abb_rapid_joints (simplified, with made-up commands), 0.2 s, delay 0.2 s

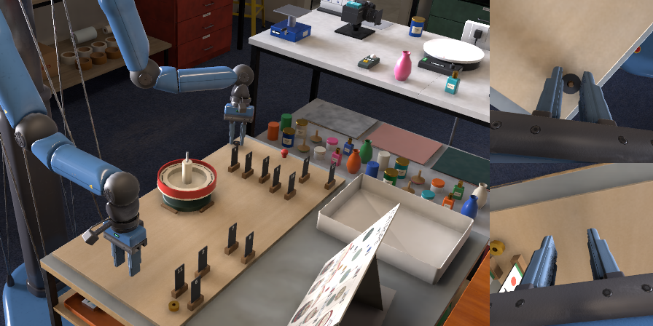R joints 4 29 66 0 -95 -94, 606 -248 83, 0 0 -100, -100 0 0, 40. L joints 46 9 85 17 -98 75, 398 459 32, 15 -25 -96, -87 -50 0, 24. Torso joints 830. Base. Camera 1419 -960 1066, -48 69 -54, 80 60 6
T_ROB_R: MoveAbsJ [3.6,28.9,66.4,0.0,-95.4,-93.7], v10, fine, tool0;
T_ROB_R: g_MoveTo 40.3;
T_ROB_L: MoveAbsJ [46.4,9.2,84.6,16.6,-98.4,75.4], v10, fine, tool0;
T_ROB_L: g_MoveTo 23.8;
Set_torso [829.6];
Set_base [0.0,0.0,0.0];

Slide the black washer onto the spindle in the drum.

T_ROB_R: MoveAbsJ [3.7,28.9,66.4,0.1,-95.4,-93.8], v10, fine, tool0;
T_ROB_L: MoveAbsJ [44.2,7.4,91.9,17.0,-103.0,79.1], v150, fine, tool0;
T_ROB_L: g_MoveTo 0.5;
